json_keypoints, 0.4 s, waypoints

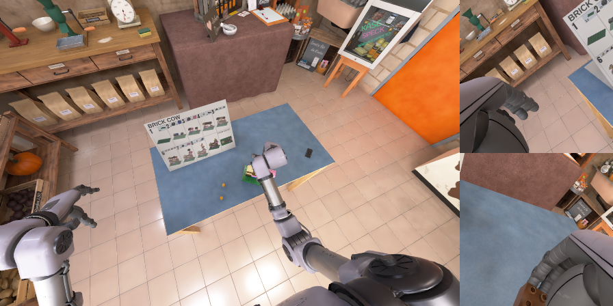R 482 -336 125, 1 0 -100, 80 -60 1, 26, tips 14 25 124, 22 65 125, 5 66 125, -12 41 57, -27 39 52. L 471 364 307, 0 0 -100, -100 0 0, 96, tips 15 12 123, 26 -105 124, 5 -106 125, -16 -106 122, -40 -102 103. Base. Head -23 62. Camera 219 -25 842, 43 -18 -88, -39 -92 0
{"right": {"points": [481.4, -336.1, 244.6, 464.0, -322.6, 124.5, 500.6, -349.7, 124.8], "thumb": [14.3, 24.8, 124.0], "index": [22.1, 65.0, 125.4], "middle": [5.0, 65.7, 124.8], "ring": [-11.6, 41.0, 56.6], "little": [-27.5, 39.0, 52.0]}, "left": {"points": [470.7, 364.4, 427.5, 412.6, 364.3, 307.5, 528.6, 364.4, 307.5], "thumb": [15.0, 12.0, 123.1], "index": [25.9, -105.4, 124.4], "middle": [5.0, -106.2, 125.3], "ring": [-16.1, -106.3, 121.7], "little": [-39.7, -102.0, 103.2]}, "base": [0.0, 0.0, 0.000], "head": [-0.399, 1.083]}

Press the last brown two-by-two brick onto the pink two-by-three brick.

{"right": {"points": [409.2, -322.2, 269.1, 396.8, -312.4, 149.1, 421.2, -331.4, 149.1], "thumb": [19.2, 57.8, 112.0], "index": [20.1, 46.5, 119.2], "middle": [5.0, 50.9, 118.7], "ring": [-11.6, 43.5, 55.3], "little": [-27.4, 39.8, 51.4]}, "left": {"points": [470.6, 364.5, 427.5, 412.5, 364.5, 307.5, 528.5, 364.5, 307.5]}, "head": [-0.397, 1.083]}
